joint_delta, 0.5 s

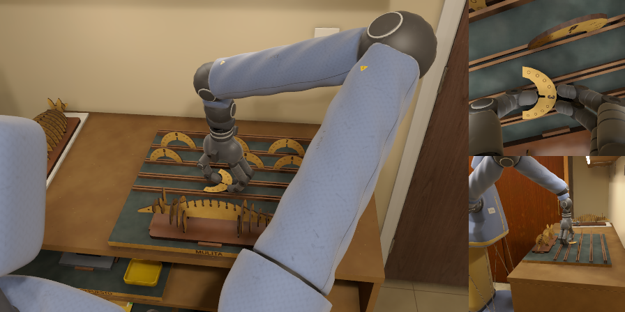R joints 119 26 -125 108 -62 17 -82, 739 -118 31, 1 0 -100, -33 -94 0, 30, tips 0 -27 159, 15 25 160, -15 25 160. Torso joints 590. Base. Camera -147 -307 905, 75 14 -65, 14 -99 -4

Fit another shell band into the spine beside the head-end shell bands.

R500500500500500500500491t500501500i500492500m500496499 B500500500
